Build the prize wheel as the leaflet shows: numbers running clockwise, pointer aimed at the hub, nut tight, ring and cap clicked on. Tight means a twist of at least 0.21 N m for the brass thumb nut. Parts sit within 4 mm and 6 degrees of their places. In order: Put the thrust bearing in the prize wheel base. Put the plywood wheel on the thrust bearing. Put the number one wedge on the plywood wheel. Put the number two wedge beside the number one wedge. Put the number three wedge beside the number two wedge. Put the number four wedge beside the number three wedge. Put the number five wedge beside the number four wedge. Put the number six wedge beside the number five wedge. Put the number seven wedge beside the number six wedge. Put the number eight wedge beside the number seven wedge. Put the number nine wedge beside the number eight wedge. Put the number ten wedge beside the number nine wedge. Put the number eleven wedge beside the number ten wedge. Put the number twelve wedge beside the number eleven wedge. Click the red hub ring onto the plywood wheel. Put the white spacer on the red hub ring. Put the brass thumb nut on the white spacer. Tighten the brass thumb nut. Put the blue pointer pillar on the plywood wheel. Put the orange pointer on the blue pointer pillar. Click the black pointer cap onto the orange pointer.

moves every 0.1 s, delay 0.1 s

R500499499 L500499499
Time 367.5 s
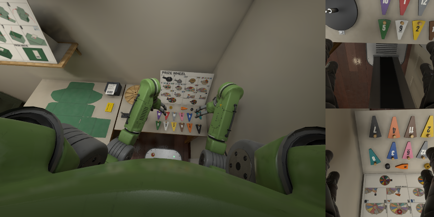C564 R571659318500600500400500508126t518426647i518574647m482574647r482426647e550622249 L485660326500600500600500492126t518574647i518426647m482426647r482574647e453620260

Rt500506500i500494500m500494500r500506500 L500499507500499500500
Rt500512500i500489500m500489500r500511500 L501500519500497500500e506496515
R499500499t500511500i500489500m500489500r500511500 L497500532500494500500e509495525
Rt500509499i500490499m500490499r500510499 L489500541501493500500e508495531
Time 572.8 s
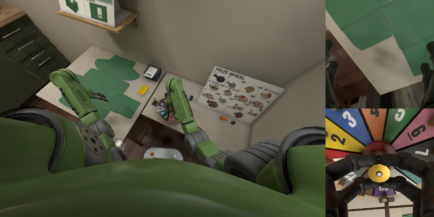C564 R515679343500600501439501421002t518490630i518508629m482506630r482494630e540632272 L386660338500600500582500558126t518574647i518426647m482426647r482574647e432614278

R501499497500557500500
R501499497500557500500
R501499497500557501500
R501499497500557501500
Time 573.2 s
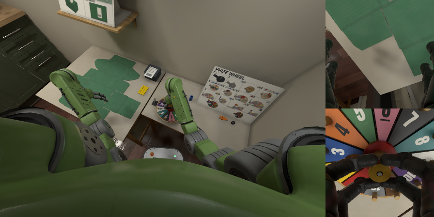C564 R515679344501600501400501491001t518491630i518508629m482506630r482494630e540633272 L386660338500600500582500558126t518574647i518426647m482426647r482574647e432614278

R501499497500557500500
R501499497500557500500
R500499498500557500500
R500499498500557500500
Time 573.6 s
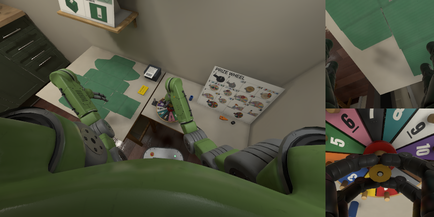C564 R515679343501600500425501566001t518491630i518508629m482506630r482495630e540634273 L386660338500600500582500558126t518574647i518426647m482426647r482574647e432614278

R501498498500557500500
R501499498500557500500
R500499498501553500500
R501498498501534500500
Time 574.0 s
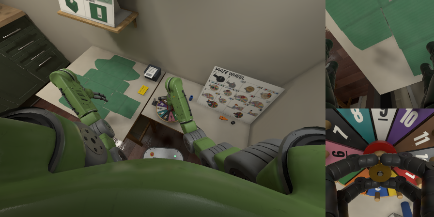C564 R515679343501600499497501600001t518491630i518508629m482506630r482495630e539635273 L386660338500600500582500558126t518574647i518426647m482426647r482574647e432614278

R501498498500514501500
hold
hold
R501499498501498500500i500490494
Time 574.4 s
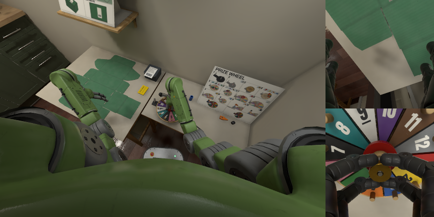C564 R515679343500600499528501596001t518491630i518508629m482506630r482495630e540636273 L386660338500600500582500558126t518574647i518426647m482426647r482574647e432614278

R501499498501496500500t500504497i500494496m500493495r500507495
R501499498500492500500t500498500i500502500m500502499r500497499
R501499499500487500500t500493501i500507501m500509500r500490500
R500499499500471500500t500493501i500507501m500510501r500489501
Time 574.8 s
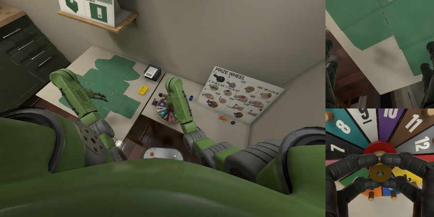C564 R515679343501600499521501598005t518490630i518511630m482508630r482493630e539636273 L386660338500600500582500558126t518574647i518426647m482426647r482574647e432614278

R500500499500455500500t500494501i500506501m500509501r500490501
R501500499500446500500t500498500m500504501r500496501
R501500499500444500500i500501500m500501500r500499500
R501499499500445501500t500501500i500499500m500499500r500501500
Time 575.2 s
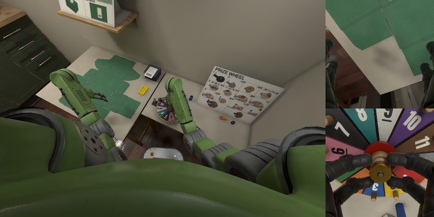C564 R515679344501600500459500591018t518483631i518517631m482517631r482483631e540635273 L386660339500600500582500558126t518574647i518426647m482426647r482574647e431614279

R501500498500445500500
R501499499500445500500
R500499499500445500500
R501499499500445500500
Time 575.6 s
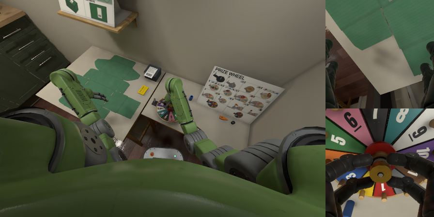C564 R515679343501600500406500535016t518484631i518516631m482516631r482484630e540634272 L386659339500600500582500558126t518574647i518426647m482426647r482574647e431614279

R501500499500445500500
R501500499500445500500
R501499499500445500500
R501499499500444500500
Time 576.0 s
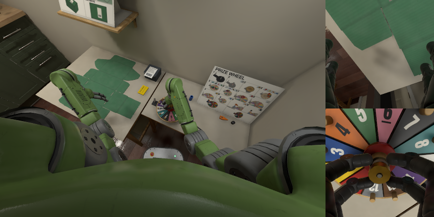C564 R515679344500600501409500458016t518484631i518516631m482516631r482484630e540633272 L386660339500600500582500558126t518574647i518426647m482426647r482574647e431614279

R501499499500445500500
R501499499500445500500
R501500499500445500500
R501500500501444500500
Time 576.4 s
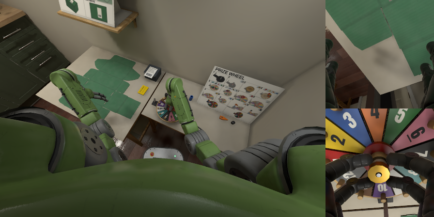C564 R515679343500600500466500406016t518484631i518516631m482516631r482484630e540631272 L386660339500600500582500558126t518574647i518426647m482426647r482574647e431614279

R501499499501444500500
R501499499500445500500
R500499499500445500500
R500500499500445500500
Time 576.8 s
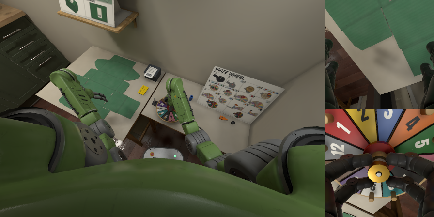C564 R515679344500600500544500410016t518484631i518516631m482516631r482484630e540629272 L386659339500600500582500558126t518574647i518426647m482426647r482574647e431614279

R501499499500445501500
R501499499500445501500
R501499499500445500500
R501499499500445500500
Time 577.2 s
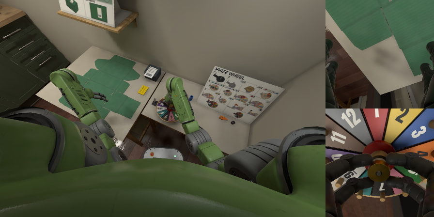C564 R515679344499600499595501468016t518484631i518516631m482516631r482484630e540627272 L386660339500600500582500558126t518574647i518426647m482426647r482574647e431614279

R501500499500445500500e500497500
R501500499500444500500
R500499499501448500500
R501499499500467501500
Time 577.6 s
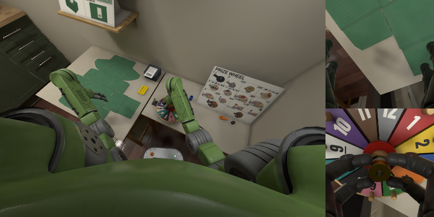C564 R515679343500600499589500545016t518484631i518516631m482516631r482484630e540625272 L386659339500600500582500558126t518574647i518426647m482426647r482574647e431614279

R501500499500487500500
R501499500500498500500
hold
R501499499t500503500i500497500m500497500r500503500
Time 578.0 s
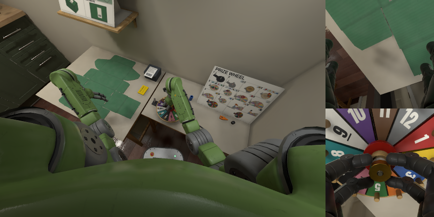C564 R515679344500600499579500562016t518484631i518516631m482516631r482484630e540624272 L386659339500600500582500558126t518574647i518426647m482426647r482574647e431614279

R501500499500502500500t500505500i500495500m500495500r500505500
Ri500495500m500495500r500505500
R501499499500503500500t500499500i500498500m500495500r500505500
R501499499500503500500i500501500m500495500r500505500
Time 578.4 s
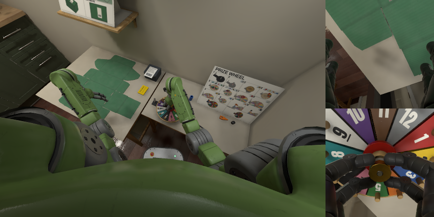C564 R515679344500600499580500560009t518487631i518513631m482512631r482488631e540624272 L386659339500600500582500558126t518574647i518426647m482426647r482574647e431614279

R501499499500504500500m500494499r500505500
R501500499501505500500m500494499r500500499
R500500499501510500500t500503498i500496498m500497498r500503498
R500499499500517500500t500506496i500491495m500494495r500507495
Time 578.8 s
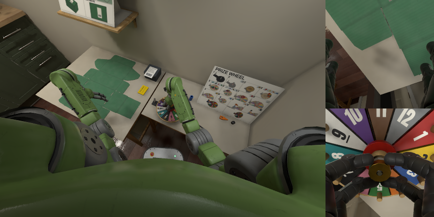C564 R515679344500600500584500554012t518485631i518514631m482507631r482491631e540625272 L386659339500600500582500558126t518574647i518426647m482426647r482574647e431614279

R500499499500531501500t500508495i500488493m500491493r500510494
R501499499500545501500t500505497i500492495m500493495r500507496
R501498499500553500500t500505498i500491496m500492496r500508496
R501498499500554500500t500506498i500491496m500491496r500509496
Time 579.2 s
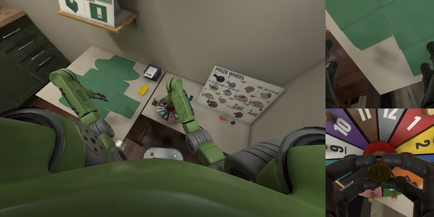C564 R515679343499600499600501507005t518489629i518510629m482506629r482493629e540627271 L386659339500600500582500558126t518574647i518426647m482426647r482574647e431614278

R501498499500554500500t500507497i500490495m500490494r500510494
R501499499500555500500i500489494
R501499499500555500500m500490493
R501498499500554500500i500490494r500510494
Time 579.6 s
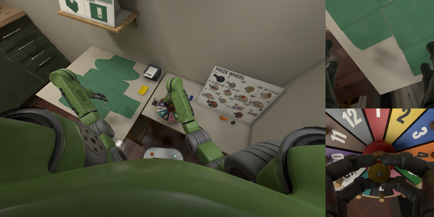C564 R515679343499600500576500435003t518489630i518509629m482506630r482494629e540629271 L386659339500600500582500558126t518574647i518426647m482426647r482574647e432614279

R501498499500554500500
R501498499500554500500
R502498499500555500500
R502498499500554500500
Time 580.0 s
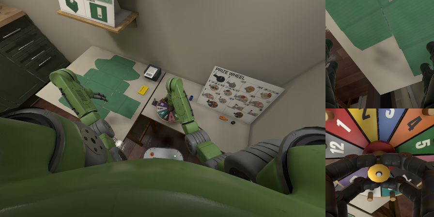C564 R515679343499600500509500400003t518489630i518508629m482506630r482494629e540631271 L386659339500600500582500558126t518574647i518426647m482426647r482574647e432614278

R502498499500554500500
R502498498500555500500
R502498498500555500500
R502498498500554500500
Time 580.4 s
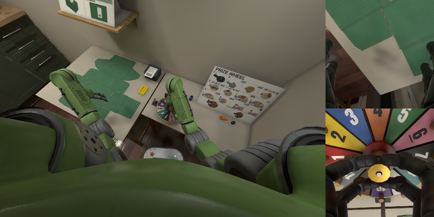C564 R515679343500600501436501423003t518489630i518508629m482506630r482494629e540633272 L386659338500600500582500558126t518574647i518426647m482426647r482574647e432614278

R502498498500554500500
R502498497500553500500
R502498497500549500500
R501498497500541501500t500508496i500489494m500488493r500512493
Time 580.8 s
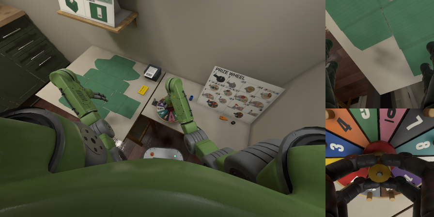C564 R515679343501600500401501488003t518490630i518508629m482506630r482494629e540634272 L386659338500600500582500558126t518574647i518426647m482426647r482574647e432614278

R501498497500524501500
R501498497500509500500
hold
hold
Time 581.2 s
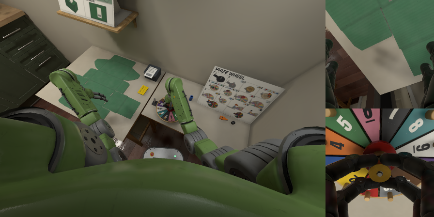C564 R515679343501600500402501518001t518491630i518508630m482507630r482495630e540634272 L386659338500600500582500558126t518574647i518426647m482426647r482574647e432614278

R501499497501517501500
R501499497501534501500
R501498497500543500500
R501498497500541500500
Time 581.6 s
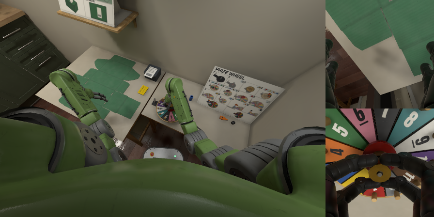C564 R515679344501600500411500546001t518491630i518508630m482507630r482495629e540635272 L386659338500600500582500558126t518574647i518426647m482426647r482574647e432614278

R500499498500527500500
R500498498
Rt500507496i500491494m500486493r500510493
hold
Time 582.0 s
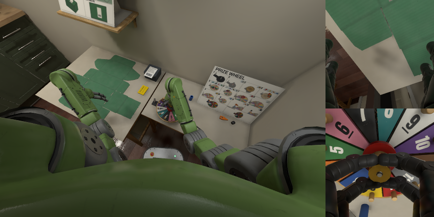C564 R515679343501600500430501572000t518491629i518505629m482506630r482497629e539635273 L386659338500600500582500558126t518574647i518426647m482426647r482574647e432614278

R501498498500503500500
R501498497500515500500
R501499498500526501500
R501499498500521501500
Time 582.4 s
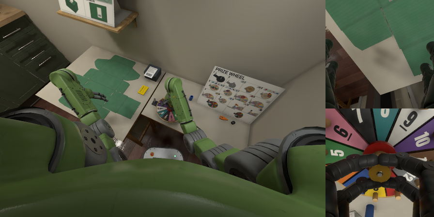C564 R515679343501600500444501583000t518492629i518504629m482506630r482497630e540635273 L386659338500600500582500558126t518574647i518426647m482426647r482574647e432614278

hold
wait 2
R501498497t500506497i500494495m500488493r500508494
R501497497t500499499i500502499m500497497r500499498
Rt500492501i500512501m500508500r500488500
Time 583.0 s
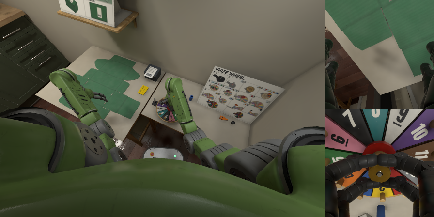C564 R515679343501600500451501587000t518491630i518504629m482507630r482497630e540635273 L386659338500600500582500558126t518574647i518426647m482426647r482574647e432614278

Rt500489502i500515502m500512501r500484501
Rt500490502i500516502m500512501r500482502
Rt500494500i500511500m500509500r500486501
Rt500499499i500503500m500503500r500495500
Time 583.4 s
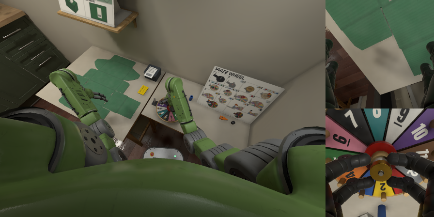C564 R515678343501600500451501587024t518480631i518520631m482519631r482480631e539635273 L386659339500600500582500558126t518574647i518426647m482426647r482574647e431614279

Ri500499500r500501500
Rm500499500
Rm500499500
R502498499t500497500i500503500m500503500r500497500
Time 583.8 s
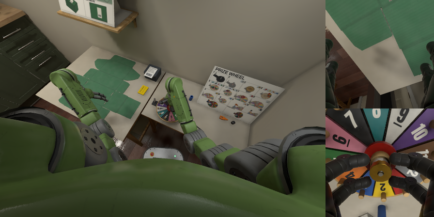C564 R515678343501600499451501587023t518480630i518520631m482520631r482481631e539635273 L386659339500600500582500558126t518574647i518426647m482426647r482574647e432614279

R504489501500495500500t500491500i500509500m500508500r500491500
R509480505500488500500t500492501m500508500
R520481513500478500500t500495500m500506500
R530488520500469500500
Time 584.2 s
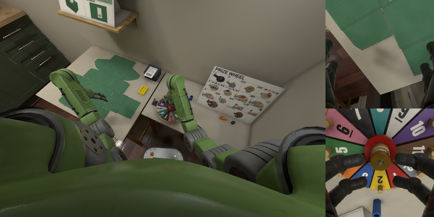C564 R519672346501600500437501578040t518472631i518528631m482527631r482472631e540633276 L386659339500600500582500558126t518574647i518426647m482426647r482574647e432614279

R536496524500464500500
R537501525500463500500
R537504524500463500500
R537504524501463500500
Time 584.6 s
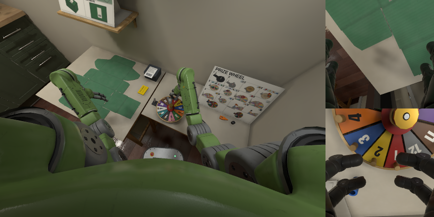C564 R531672355500600499409500542041t518472630i518529631m482529631r482472631e543630281 L386659339500600500582500558126t518574647i518426647m482426647r482574647e431614279

R537505524501463500500
R537506524501464500500
R536509524501464500500
R534512522501465500500
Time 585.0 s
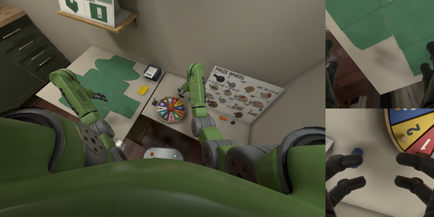C564 R548675367500600500401500485041t518472630i518529631m482529631r482472631e549625291 L386659339500600500582500558126t518574647i518426647m482426647r482574647e431614279

R525516515501472499500
R514517509501481499500
R505512503501490500500
hold
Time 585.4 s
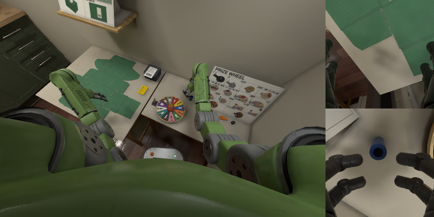C564 R555682372500600499410500456041t518472630i518529631m482529631r482472631e552623295 L385659338500600500582500558126t518574647i518426647m482426647r482574647e431614278

hold
hold
R501508499t500504500i500497500m500497500r500503500
R501516499t500510500i500491500m500491500r500508500
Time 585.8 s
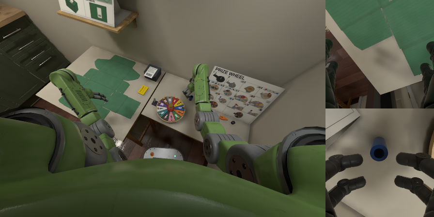C564 R555683372500600500410500456039t518473630i518528631m482528631r482472631e552624295 L386659339500600500582500558126t518574647i518426647m482426647r482574647e431614279

R500518498500500500500t500512500i500488500m500488500r500512500
R500513499t500509500i500488500m500488500r500512500
R500507498t500506500i500495500m500495500r500505500
Rt500493500i500498499m500498500r500502500
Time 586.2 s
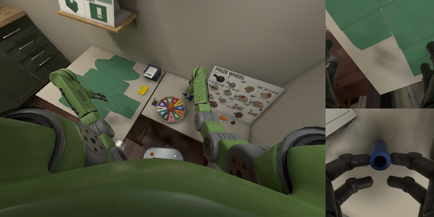C564 R555689372500600500410500456021t518483631i518519632m482516631r482484631e552624294 L385659338500600500582500558126t518574647i518426647m482426647r482574647e431614278

R501501499t500496498i500494497m500497498r500502498
Rt500500497i500491495m500493496r500507496
Rt500505497i500489495m500491495r500509495
Ri500492496
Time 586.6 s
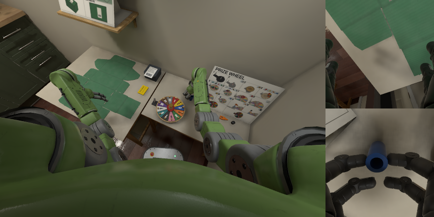C564 R555689372500600500410500456021t518478630i518515629m482510627r482490627e552625294 L385659338500600500582500558126t518574647i518426647m482426647r482574647e431614278

Rt500509497i500489496m500493498r500507498
hold
hold
Ri500488495
